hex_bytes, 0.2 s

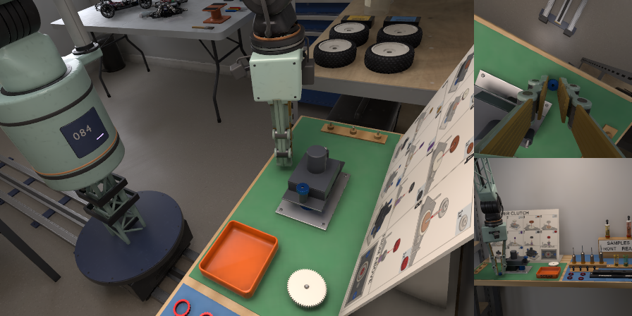R 39 437 513, 0 100 0, 20 0 98, 19. Camera 475, -10 65 76, 99 15 0

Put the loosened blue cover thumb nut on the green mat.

80480085B7FB8098BCFFF
